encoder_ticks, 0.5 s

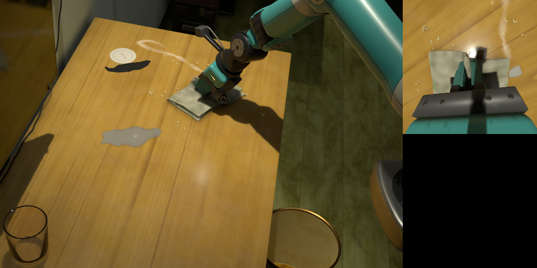R joints 65 67 83 -14 1 156, 545 -625 25, 42 -32 -85, -60 -80 1, 10. Torso joints 663. Camera 729 520 932, -12 -73 -68, -99 7 10
2788,2805,2996,1887,2065,3819,10,663

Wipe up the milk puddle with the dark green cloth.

2806,2864,2850,1879,2138,3848,5,663
